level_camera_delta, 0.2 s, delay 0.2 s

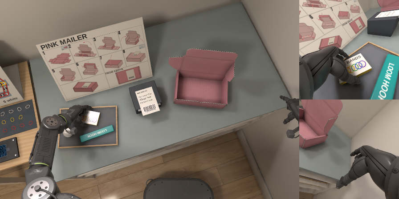R 522 914 246, -1 99 17, -7 -17 98, 61, tips 13 -11 103, 13 89 104, 5 37 62, -9 33 56, -18 33 50. L -272 1065 252, 40 91 -7, -19 1 -98, 47, tips 13 1 105, 13 -81 105, 5 -36 62, -8 -34 55, -18 -33 50. Base. Camera 1888, 0 95 30, 100 0 0

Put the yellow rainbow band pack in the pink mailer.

R500500500t499500500i500500500m500500500r500501500l500499500 L500502499499500500475t500482500i500519500m500500497r500500498l501500498 B500500500
